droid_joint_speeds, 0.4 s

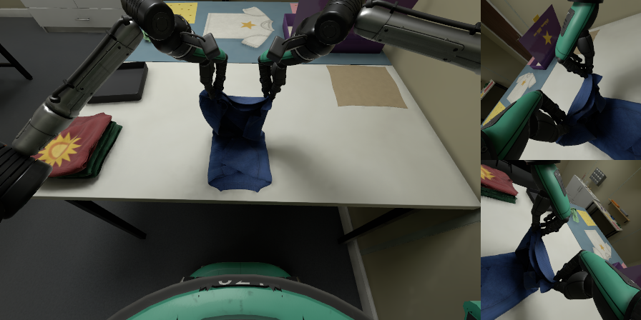R joints 89 46 -84 105 71 -59 26, 531 -73 965, -2 -2 -100, 80 60 -3, 0, tips 14 41 125, 22 53 126, 3 50 126, -12 47 122, -28 49 109. L joints 58 31 -45 103 52 -81 13, 537 63 966, -2 1 -100, -80 60 2, 2, tips 15 -36 126, 22 -53 126, 5 -53 126, -13 -48 122, -28 -49 109. Torso joints 259. Base. Head 0 51. Camera 121 0 1298, 54 0 -84, 0 -100 0

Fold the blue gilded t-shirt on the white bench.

[0.02, -0.19, 0.01, -0.39, 0.14, -0.01, -0.24, 1.00, 0.000, 0.000, 0.000, 0.000, 0.000, 0.000, 0.000, 0.000, 0.000, 0.000, 0.000, 0.000, 0.000, 0.000, 0.000, 0.15, -0.16, -0.02, -0.39, 0.02, 0.05, -0.18, 1.00, 0.000, 0.000, 0.000, 0.000, 0.000, 0.000, 0.000, 0.000, 0.000, 0.000, 0.000, 0.000, 0.000, 0.000, 0.000, 0.000, 0.000, 0.000, 0.000, 0.00, 0.00]
